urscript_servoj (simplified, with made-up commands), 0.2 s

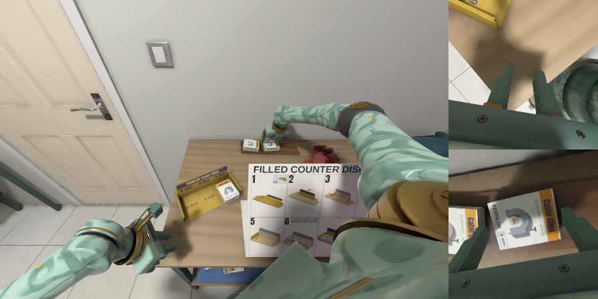R joints 90 63 -112 56 111 -56 39, 541 -610 48, 26 -15 -95, -49 -87 0, 95. L joints 58 32 -77 123 81 -86 26, 354 9 68, 6 -45 -89, -99 -12 -1, 28. Torso joints 319. Base. Head -33 42. Camera 144 -46 562, 63 -41 -67, -54 -84 0
right: servoj([1.5752, 1.0972, -1.9579, 0.9746, 1.9396, -0.9793, 0.6798])
right: rq_move(35)
left: servoj([1.0041, 0.5656, -1.3403, 2.1482, 1.4056, -1.5001, 0.4482])
left: rq_move(191)
set_torso([0.319])
set_base([0.000, 0.000, 0.0000])
set_head([-0.5744, 0.7274])

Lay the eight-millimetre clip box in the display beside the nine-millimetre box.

right: servoj([1.5207, 1.0703, -1.9463, 0.9306, 1.9484, -0.9342, 0.6474])
left: servoj([1.0040, 0.5660, -1.3403, 2.1495, 1.4052, -1.5005, 0.4490])
set_base([0.000, 0.000, -0.0002])
